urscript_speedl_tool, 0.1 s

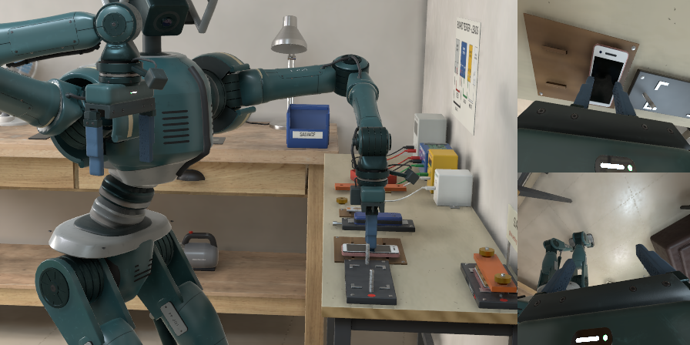R -207 266 1300, 0 100 0, -50 0 -87, 110. L 241 522 1745, 1 100 1, -8 1 -100, 36. Base. Camera 1362, 0 21 98, 100 -1 0

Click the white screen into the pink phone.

speedl(in_tool([0.000, 0.000, 0.000, 0.00, 0.00, 0.00]), a=5) # right
rq_move(0) # right
speedl(in_tool([-0.001, 0.001, 0.014, 0.00, 0.00, 0.00]), a=5) # left
rq_move(172) # left
set_base([0.000, 0.000, 0.00])
